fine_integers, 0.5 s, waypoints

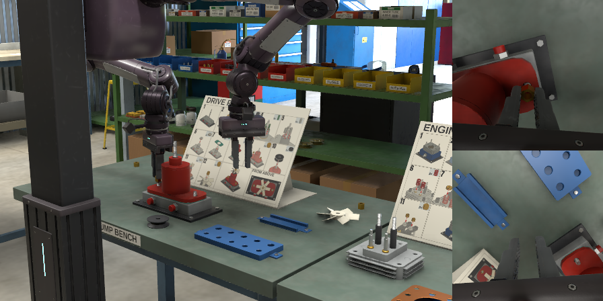R 285 -221 162, -1 0 -100, -83 56 1, 20. L 258 75 87, -1 0 -100, 33 94 0, 16. Base. Camera -908 -1270 574, 71 66 -23, 68 -74 -1
28549,-22075,16239,14688,-27733,-67,1979,25801,7509,8694,-5263,-30887,12,1636,0,0,0

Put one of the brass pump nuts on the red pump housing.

28557,-22092,16251,14676,-27668,1,1979,25801,7509,7494,-5264,-30891,23,1157,75,5,-2
